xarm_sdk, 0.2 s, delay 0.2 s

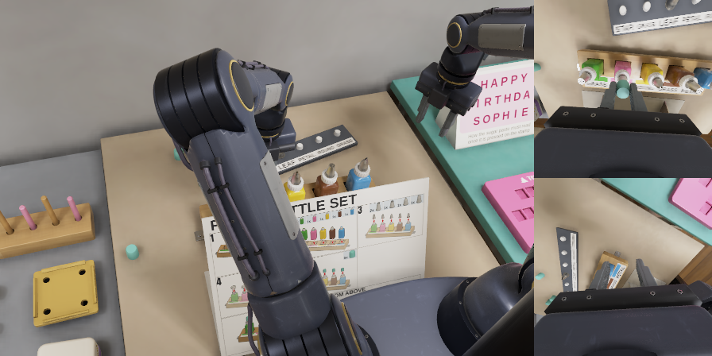R 467 -228 232, 0 0 -100, -86 -51 0, 47. L 477 142 167, 0 0 -100, 0 -100 0, 24. Base. Camera -137 352 951, 59 -21 -78, -28 -96 5
right.set_servo_cartesian([467.0, -227.7, 232.2, -179.9, 0.2, -59.2])
right.set_gripper_position(362)
left.set_servo_cartesian([477.2, 141.6, 167.4, -179.8, -0.2, 0.1])
left.set_gripper_position(183)
base.move(0.0, 0.0, 0.0)

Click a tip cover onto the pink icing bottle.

right.set_servo_cartesian([467.1, -227.6, 232.2, -179.9, 0.2, -59.2])
left.set_servo_cartesian([475.4, 142.5, 155.9, -179.8, -0.2, 0.1])
left.set_gripper_position(0)
